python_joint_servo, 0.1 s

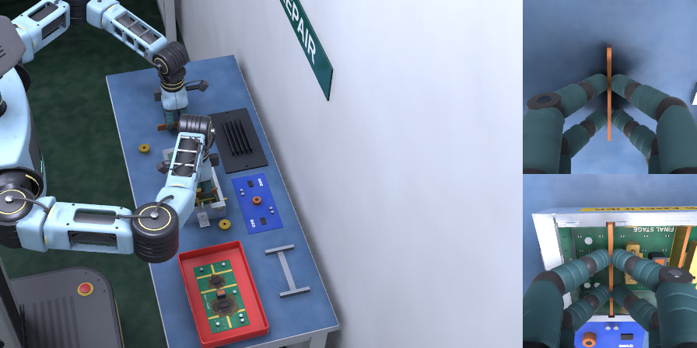R joints 89 26 -94 95 89 -86 -22, 466 -60 845, 0 0 -100, -1 100 0, 0, tips 19 -6 130, 19 7 130, -19 8 130, -19 -6 131. L joints 86 52 -94 106 -95 83 -35, 463 205 823, 0 0 -100, 1 -100 0, 0, tips 19 7 131, 19 -9 132, -19 -9 131, -19 9 131. Torso joints 609. Base. Camera 254 -1244 2349, 19 61 -77, 96 -26 3
right.servo_j([1.555, 0.461, -1.642, 1.662, 1.549, -1.493, -0.376])
right.gripper.move(0.000)
right.move_thumb(0.019, -0.006, 0.130)
right.move_index(0.019, 0.007, 0.130)
right.move_middle(-0.019, 0.008, 0.130)
right.move_ring(-0.019, -0.006, 0.131)
left.servo_j([1.499, 0.901, -1.643, 1.845, -1.651, 1.457, -0.615])
left.gripper.move(0.000)
left.move_thumb(0.019, 0.007, 0.131)
left.move_index(0.019, -0.009, 0.132)
left.move_middle(-0.019, -0.009, 0.131)
left.move_ring(-0.019, 0.009, 0.131)
torso.move(0.609)
base.move(0.000, 0.000, 0.000)

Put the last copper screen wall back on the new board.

right.servo_j([1.543, 0.458, -1.649, 1.658, 1.537, -1.481, -0.376])
right.move_thumb(0.019, 0.008, 0.124)
right.move_index(0.019, -0.015, 0.117)
right.move_middle(-0.019, -0.014, 0.117)
right.move_ring(-0.019, 0.017, 0.117)
left.servo_j([1.498, 0.899, -1.643, 1.844, -1.652, 1.455, -0.613])
left.move_index(0.019, -0.008, 0.131)
left.move_middle(-0.019, -0.008, 0.131)
left.move_ring(-0.019, 0.006, 0.131)
